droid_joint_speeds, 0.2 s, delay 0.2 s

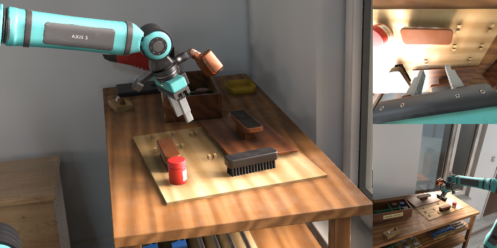R joints 20 -11 114 4 59 -11, 581 -174 939, 31 -5 -95, 19 98 1, 51. Base. Camera -364 -1482 1472, 56 76 -33, 79 -61 -7

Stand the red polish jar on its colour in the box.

[0.45, -0.10, 0.11, 0.09, 0.02, -0.26, 0.54, 0.000, 0.000, 0.00]
